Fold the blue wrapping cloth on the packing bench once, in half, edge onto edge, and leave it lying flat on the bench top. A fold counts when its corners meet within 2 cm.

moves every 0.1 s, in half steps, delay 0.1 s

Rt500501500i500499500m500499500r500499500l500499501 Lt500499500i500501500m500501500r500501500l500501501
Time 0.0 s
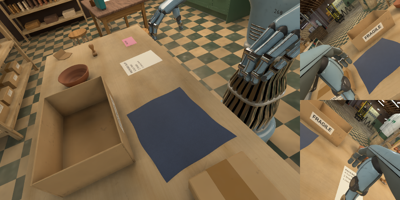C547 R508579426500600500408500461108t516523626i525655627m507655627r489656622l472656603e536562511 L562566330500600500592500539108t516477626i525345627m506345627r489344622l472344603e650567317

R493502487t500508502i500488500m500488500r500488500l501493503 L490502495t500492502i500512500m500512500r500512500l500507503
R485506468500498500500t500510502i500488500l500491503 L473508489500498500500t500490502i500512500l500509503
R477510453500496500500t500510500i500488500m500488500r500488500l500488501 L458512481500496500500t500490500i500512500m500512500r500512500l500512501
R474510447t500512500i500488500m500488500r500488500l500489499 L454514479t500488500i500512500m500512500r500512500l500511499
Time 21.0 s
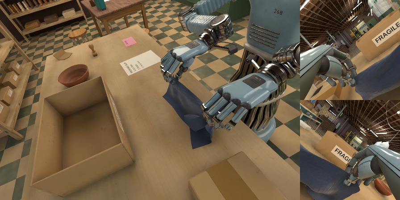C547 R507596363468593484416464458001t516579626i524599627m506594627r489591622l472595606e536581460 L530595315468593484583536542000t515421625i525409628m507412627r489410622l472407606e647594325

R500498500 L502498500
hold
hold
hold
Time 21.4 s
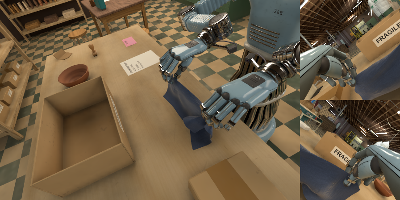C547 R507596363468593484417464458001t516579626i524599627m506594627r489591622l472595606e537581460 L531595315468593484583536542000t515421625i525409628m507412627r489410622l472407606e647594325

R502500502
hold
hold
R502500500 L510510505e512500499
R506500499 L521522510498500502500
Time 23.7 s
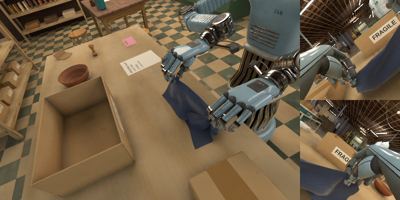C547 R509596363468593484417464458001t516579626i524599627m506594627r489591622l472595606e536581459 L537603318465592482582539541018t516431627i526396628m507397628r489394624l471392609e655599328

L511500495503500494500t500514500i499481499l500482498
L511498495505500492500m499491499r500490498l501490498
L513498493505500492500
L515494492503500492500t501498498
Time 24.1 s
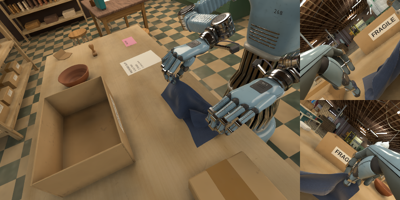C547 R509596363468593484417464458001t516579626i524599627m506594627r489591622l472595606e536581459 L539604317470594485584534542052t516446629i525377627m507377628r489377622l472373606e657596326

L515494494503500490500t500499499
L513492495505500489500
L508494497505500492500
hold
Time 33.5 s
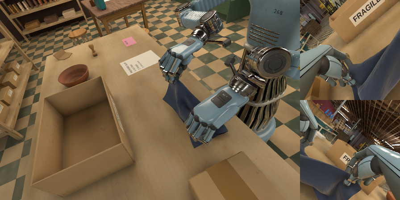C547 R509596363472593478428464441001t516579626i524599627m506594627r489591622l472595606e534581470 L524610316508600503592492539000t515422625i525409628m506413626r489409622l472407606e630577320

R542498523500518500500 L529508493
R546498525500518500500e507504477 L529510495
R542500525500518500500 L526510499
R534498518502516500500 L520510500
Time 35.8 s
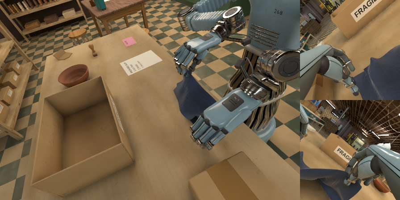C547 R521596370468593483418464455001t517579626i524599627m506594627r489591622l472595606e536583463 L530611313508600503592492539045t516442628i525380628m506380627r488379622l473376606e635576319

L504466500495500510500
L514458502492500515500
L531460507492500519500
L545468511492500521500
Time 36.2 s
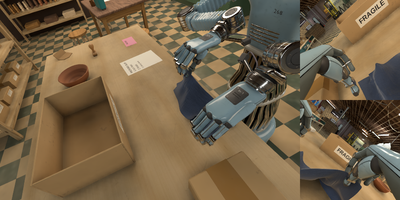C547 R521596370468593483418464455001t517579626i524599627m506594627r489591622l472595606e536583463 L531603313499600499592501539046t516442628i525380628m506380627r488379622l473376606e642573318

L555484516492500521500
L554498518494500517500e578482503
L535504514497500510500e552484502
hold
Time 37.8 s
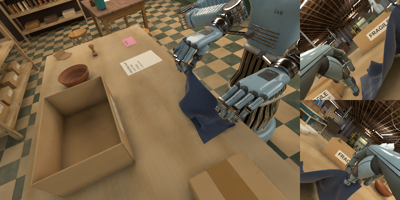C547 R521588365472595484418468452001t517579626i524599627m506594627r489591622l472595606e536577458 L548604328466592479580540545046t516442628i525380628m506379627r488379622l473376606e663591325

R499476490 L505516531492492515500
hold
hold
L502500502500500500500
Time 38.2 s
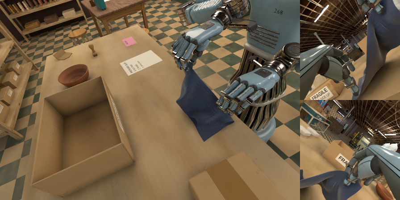C547 R521584363474595485419469451001t517579626i524599627m506594627r489591622l472595606e536575456 L549607333458587472573550547046t516442628i525380628m506379627r488379622l473376606e663599329

hold
hold
hold
hold
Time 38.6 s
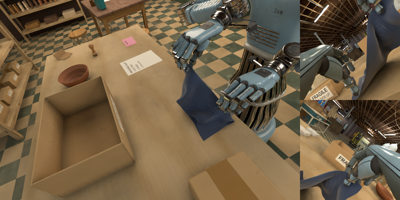C547 R521584363473595484419469451001t517579626i524599627m506594627r489591622l472595606e536575457 L549607333458586472573550547046t516442628i525380628m506379627r488379622l473376606e663599329

hold
hold
hold
hold
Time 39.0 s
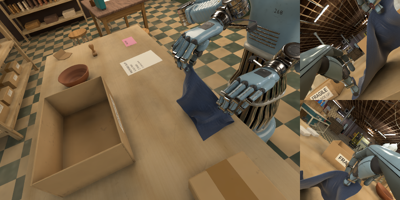C547 R521584363473595484419469451001t517579626i524599627m506594627r489591622l472595606e536575457 L549607333458587473573550547046t516442628i525380628m506379627r488379622l473376606e663599329

hold
hold
hold
hold
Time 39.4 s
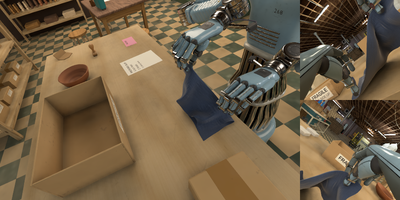C547 R520584363473595484419469451001t517579626i524599627m506594627r489591622l472595606e536575457 L549607333458587472573550547046t516442628i525380628m506379627r488379622l473376606e663599329

hold
hold
hold
hold
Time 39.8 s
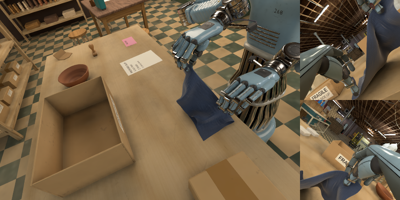C547 R520584363473595484419469451001t517579626i524599627m506594627r489591622l472595606e536575457 L549607333458587472573550547046t516442628i525380628m506379627r488379622l473376606e663599329

hold
hold
hold
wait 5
L502502504509502509500t500495499i500505500m500505500r500505500l500504500
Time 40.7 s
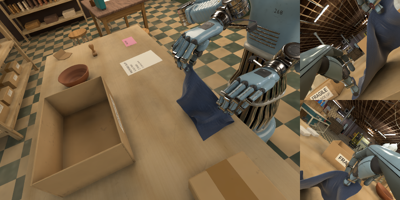C547 R521584363473595484419469451001t517579626i524599627m506594627r489591622l472595606e536575457 L549607333458587472573550547046t516442628i525380628m506379627r488379622l473376606e663599329

L501506508516506518500
L499514510518508522500t500495500i500505500m500505500r500505500l500504500
L497520512518510522500t500499500i500501500m500501500r500504500l500505500
L495524510518510520500t500497500i500502500m500501500
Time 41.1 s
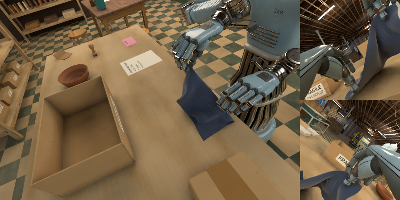C547 R521584363473595484419469451001t517579626i524599627m506594627r489591622l472595606e536575457 L548610336444582486568554550035t516437627i525385628m506385627r489385622l473381606e670605334

L491524507518510518500i500503500m500503500e521528526
L483516504511506511500i500502500m500501500e502520514
L480508500504502504500t500501500e485512504
L480500498t500498500i500502500m500501500
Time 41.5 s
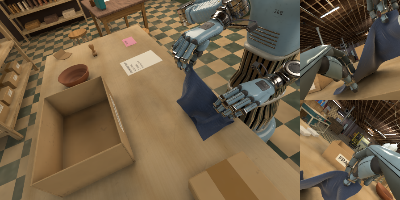C547 R521584363473595484419469451001t517579626i524599627m506594627r489591622l472595606e536575456 L545613337437577496565556551031t516435627i525387628m506386627r489387622l473384606e672609338

L484500498t500501500i500501500m500500499r500501500l500501500
L492500497t500498500i500502500m500501500r500505500l500506500
L498500500t500500499i500499500m500501500r501500500l499500500
Lr500499500l500498500
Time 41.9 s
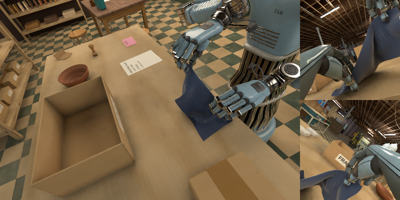C547 R520584363473595484419469451001t517579626i524599627m506594627r489591622l472595606e536575456 L542613337437577496565556551030t516434627i525389628m506387627r489389622l473387606e668610338

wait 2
Lr500499500
hold
Lt499497502i500505500m500505500r500505500l500505500
Lt500495500r500505500
Lt500494499i500505500m500505500r500505500l500505500
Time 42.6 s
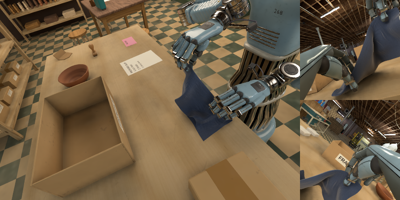C547 R521584363473595484419469451001t517579626i524599627m506594627r489591622l472595606e536575456 L542613337437577496565556551027t516432627i525389628m506389627r489388622l473385606e668610338

Li500505500m500505500r500505500l500505500
Li500505500m500505500r500505500l500505500
Li500505500m500505500r500505500l500505500
Li500506500m500505500r500505500l500505500
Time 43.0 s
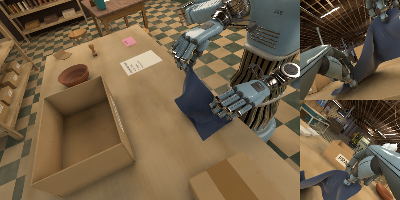C547 R521584363473595484419469451001t517579626i524599627m506594627r489591622l472595606e536575456 L542613337437577496565556551013t516426626i525396628m506397627r489396622l473393606e668610338

Li500506500m500505500r500505500l500505500
Lt500498500i500506500m500505500r500505500l500505500
Lt500495500i500506500m500505500r500505500l500505500
Li500506500m500505500r500505500l500505500
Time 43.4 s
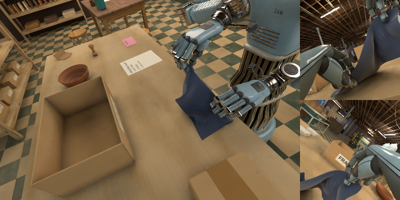C547 R521584363473595484419469451001t517579626i524599627m506594627r489591622l472595606e536575456 L542613337437577496565556551006t516426626i525403628m506402627r489402622l472399606e668610338

Li500506500m500505500r500505500l500505500
Lt500507502m500505500r500505500l500505500
Lt499500500i499503499m500500499
Lt500491497i498504498m500501499
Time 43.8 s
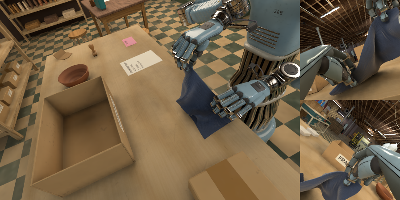C547 R521584363473595484419469451001t517579626i524599627m506594627r489591622l472595606e536575456 L542613337437577496565556551002t516427628i526409628m506408628r489408623l472406606e668610338

Lt501486496i498505498m500502499
Lt501486496i498507498
hold
Lt501486495m500505499
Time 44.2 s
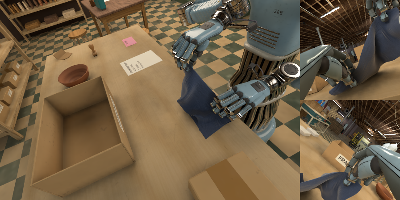C547 R521584363473595484419469451001t517579626i524599627m506594627r489591622l472595606e536575456 L542613337437577496565556551000t516424627i525409628m507407627r489409623l472407606e668610338

hold
hold
L500500500
hold
hold
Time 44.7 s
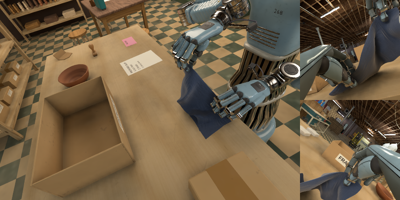C547 R521584363473595484419469451001t517579626i524599627m506594627r489591622l472595606e536575456 L542613337437577496565556551000t516424627i525409628m507408627r489409623l472407606e668610338

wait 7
R495502508 L497462492495500489500
R488504515500504500500 L492422481490500479500
R480504514500508500500 L479406472489500473500e447378418
R477504510500508500500 L468408462489500471500e437374433
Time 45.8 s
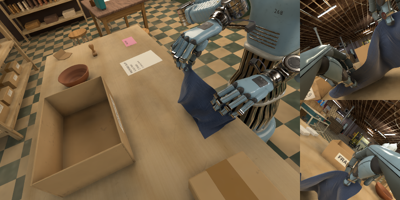C547 R519584365473595485418469452001t517579626i524599627m506594627r489591622l472595606e535575458 L541603334445583492571551549000t516424627i525409628m507408627r489409623l472407606e661594326

R464504498500506498500 L453420455489500471500e431390452
R449502488500506496500 L439434451489502473500
R430502474502504496500 L425454448493506475500
R420500461502504496500e503478476 L413472448496508477500
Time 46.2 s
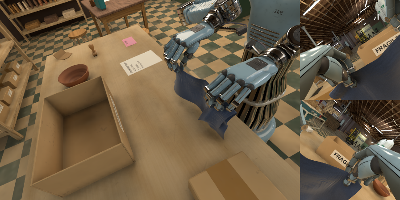C547 R509585364474596487415471457001t517579626i524599627m506594627r489591622l472595606e536574457 L530587323464592485581538544000t516424627i525409628m507408627r489409623l472407606e645574318

R412498456500504496500e505474468 L405488449502506484500
R410498458500504498500e510474463 L403496453503506488500
R412498460500502498500 L406502458503504490500
R418498463500500498500 L414504462503500494500
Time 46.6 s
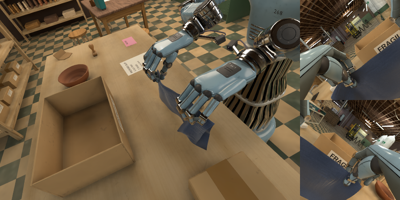C547 R492586356477597490413475458001t517579626i524599627m506594627r489591622l472595606e537570451 L513585313475596488587528541000t516424627i525409628m507408627r489409623l472407606e630572320

R433500471 L429506472502500498500
R450500478 L448506482
R475498489498500502500 L473506491
L490506499
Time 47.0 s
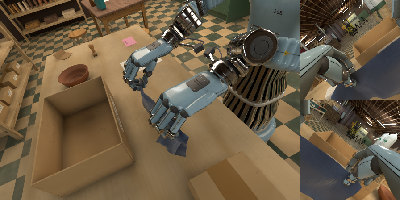C547 R477586349479597490412477458001t517579626i524599627m506594627r489591622l472595606e541565441 L497585306479597490588524541000t516424627i525409628m507408627r489409623l472407606e613571325

R500498500
R500498500
hold
hold
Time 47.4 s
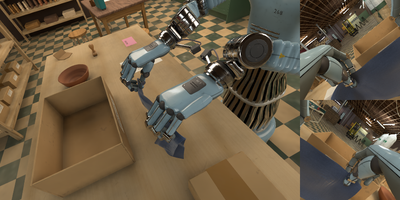C547 R476586349478597490412476459001t517579626i524599627m506594627r489591622l472595606e541565441 L497585306478597490588524541000t516424627i525409628m507408627r489409623l472407606e613571325

hold
hold
R502498502
hold
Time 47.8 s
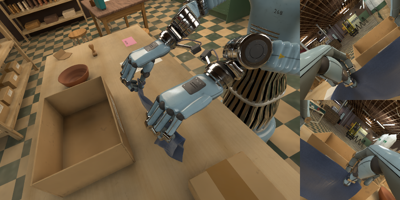C547 R477586348478597490412476458001t517579626i524599627m506594627r489591622l472595606e541565441 L497586306478597490588524541000t516424627i525409628m507408627r489409623l472407606e613571325

hold
hold
hold
hold
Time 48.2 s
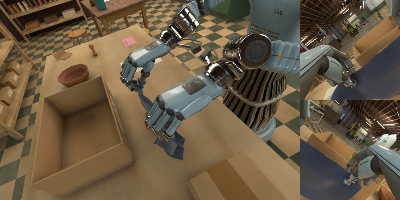C547 R477586349478597490412476459001t517579626i524599627m506594627r489591622l472595606e541565442 L496586306478597490588524541000t516424627i525409628m507408627r489409623l472407606e613571325

hold
hold
hold
hold
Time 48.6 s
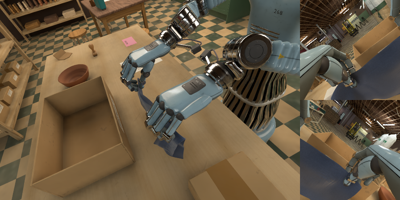C547 R477586349478597490412476459001t517579626i524599627m506594627r489591622l472595606e541565442 L496586306478597490588524541000t516424627i525409628m507408627r489409623l472407606e613571325

hold
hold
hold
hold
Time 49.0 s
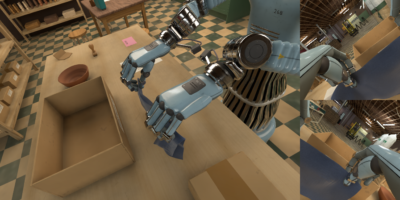C547 R477586349478597490412476459001t517579626i524599627m506594627r489591622l472595606e541565442 L496586306478597490588524541000t516424627i525409628m507408627r489409623l472407606e613571325

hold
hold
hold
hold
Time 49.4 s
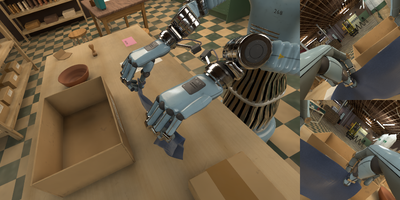C547 R477586349478597490412476459001t517579626i524599627m506594627r489591622l472595606e541565442 L496586306478597490588524541000t516424627i525409628m507408627r489409623l472407606e613571325

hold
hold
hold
R502502500495498511500 L502502500491508509500
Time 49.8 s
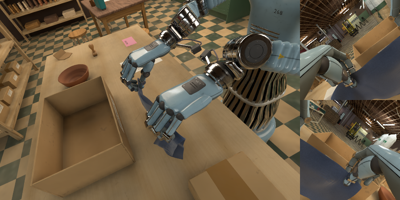C547 R477586349478597490412476459001t517579626i524599627m506594627r489591622l472595606e541565442 L496586306478597490588524541000t516424627i525409628m507408627r489409623l472407606e613571325

R502504502490496521500 L504504500480516518500
R502508502487496525500 L504508498478518520500
R504508502487496525500 L504508500479516522500
R504510502490494521500 L504508502484514520500
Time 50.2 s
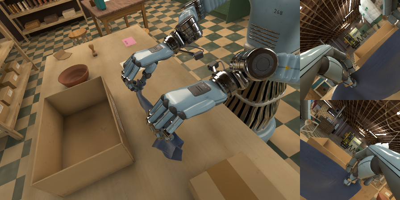C547 R476587348462591481419458459001t517579626i524599627m506594628r489591622l472595606e539572447 L496587305462590479587542525000t516424627i525409628m507408627r489409623l472407606e620577323

R504508502492494515500 L504508502488510517500
R504504502495498510500 L504504500493506509500
L502502500
R500500500
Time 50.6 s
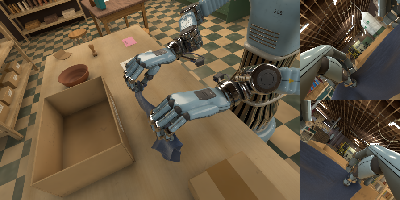C547 R477588348456586476424450459001t517579626i524599627m506595628r489591622l472595606e539576450 L497588305454586476585550518000t516424627i525409628m507408627r489409623l472407606e624581323

hold
hold
hold
hold
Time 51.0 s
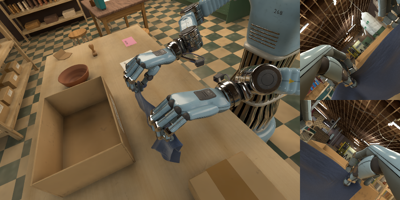C547 R476588348456587477424450459001t517579626i524599627m506595628r489591622l472595606e539576450 L496588305454586476585550518000t516424627i525409628m507408627r489409623l472407606e624581323

hold
hold
hold
hold
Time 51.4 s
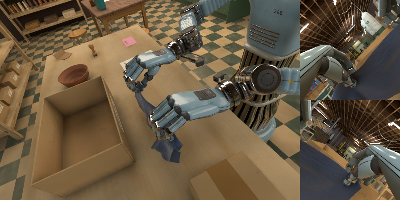C547 R476588348456587477424450459001t517579626i524599627m506595628r489591622l472595606e539576450 L496588305454586476585550518000t516424627i525409628m507408627r489409623l472407606e624581323

hold
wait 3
R513506507e495500510 L513506507
R527514513 L527514513
R542518521 L544518519
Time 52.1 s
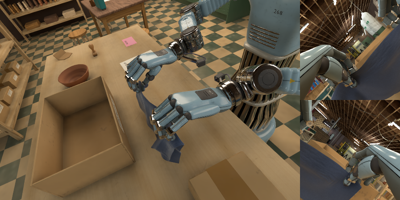C547 R478589349456586477424450459001t517579626i524599627m506595628r489591622l472595606e538576451 L498589306455586476585550518000t516424627i525409628m507408627r489409623l472407606e625581323

R556518524 L556516524
R565514529 L565516529502500500500
R571514532500504500500e500524522 L571514530504498500500e569510495
R575518532e502522518 L573518532504498500500
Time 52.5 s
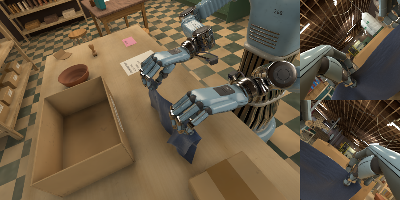C547 R493593356455586477424449460001t517579626i524599627m506595628r489591622l472595606e538583458 L513593312454586476584550520000t516424627i525409628m507408627r489409623l472407606e640586322

R569520530 L569520530504498500500
R540512518 L542514519
R513504506
hold
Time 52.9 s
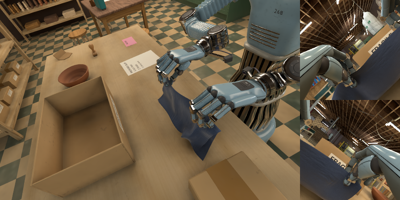C547 R502595360455586477423449461001t517579626i524599627m506595628r489591622l472595606e538587460 L522595316454586477584551521000t516424627i525409628m507408627r489409623l472407606e649589322

L500500500
hold
hold
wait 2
R525514511500502500500 L525514513502498500500
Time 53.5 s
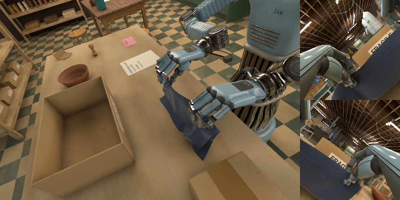C547 R502596360455586477423450461001t517579626i524599627m506595628r489591622l472595606e538587460 L522596316454586478584550521000t516424627i525409628m507408627r489409623l472407606e649588322

R550530522 L550530522504494500500
R559540527500502500500e511532509 L560540525506492503500
R556544524e513530509 L556544524506490503500
R548546521500502500500e515532506 L548548521506490501500
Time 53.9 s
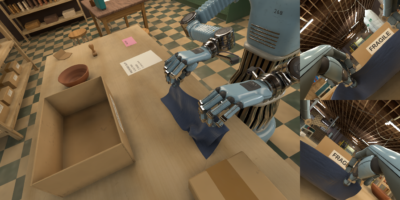C547 R512602364455586478423450462001t517579626i524599627m506595628r489591622l472595606e541593462 L532602321454586478582550527000t516424627i525409628m507408627r489409623l472407606e659597327

R544546519500504498500e516532502 L542544519506490501500
R537540514 L534540516506492501500
R525532511502502496500 L525534513506492499500
R517524508505500494500 L517524508504494496500
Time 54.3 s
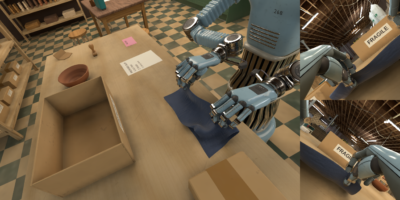C547 R520611367455587478422450463001t517579626i524599627m506595628r489591622l472595606e543598462 L540611324455587479580550534000t516424627i525409628m507408627r489409623l472407606e665603332

R511518505 L511516505502496496500
L506510503
R502502502500500498500 L502504502502500498500
hold
